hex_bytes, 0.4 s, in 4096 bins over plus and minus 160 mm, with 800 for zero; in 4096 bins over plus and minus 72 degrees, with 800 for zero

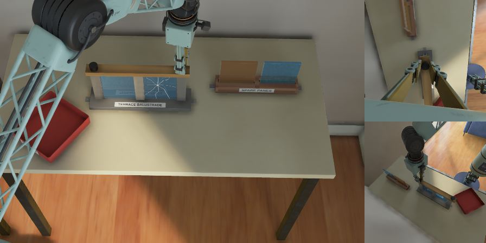R 14 1386 1076, 0 100 0, -23 0 -97, 29. Camera 1614, 1 85 52, 100 -1 0

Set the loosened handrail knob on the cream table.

7FF7FF7E77FD7FF402E13
